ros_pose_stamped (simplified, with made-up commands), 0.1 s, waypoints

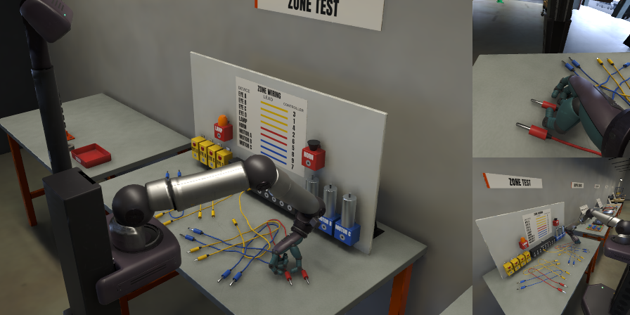R 475 -178 11, -24 -40 -88, -86 51 0, 13, tips 17 27 106, 17 67 108, 6 44 74, -10 41 66, -21 39 60. Base. Camera -452 -1072 1077, 56 69 -45, 77 -64 -2
pose: {position: {x: 0.4745, y: -0.1782, z: 0.0111}, orientation: {x: 0.479, y: -0.844, z: 0.118, w: 0.210}}
gripper: {position: 0.0131}
thumb: {thumb_x: 0.0171, thumb_y: 0.0272, thumb_z: 0.1063}
index: {index_x: 0.0174, index_y: 0.0671, index_z: 0.1079}
middle: {middle_x: 0.0063, middle_y: 0.0436, middle_z: 0.0741}
ring: {ring_x: -0.0100, ring_y: 0.0406, ring_z: 0.0658}
little: {little_x: -0.0212, little_y: 0.0389, little_z: 0.0595}
base: {forward: 0.0000, left: 0.0000, turn_left: 0.000}

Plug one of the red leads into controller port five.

pose: {position: {x: 0.4757, y: -0.1805, z: -0.0026}, orientation: {x: 0.485, y: -0.841, z: 0.121, w: 0.208}}
thumb: {thumb_x: 0.0171, thumb_y: 0.0266, thumb_z: 0.1070}
index: {index_x: 0.0167, index_y: 0.0675, index_z: 0.1078}
middle: {middle_x: 0.0062, middle_y: 0.0436, middle_z: 0.0743}
ring: {ring_x: -0.0101, ring_y: 0.0408, ring_z: 0.0645}
little: {little_x: -0.0209, little_y: 0.0388, little_z: 0.0596}
base: {forward: 0.0002, left: 0.0005, turn_left: 0.000}
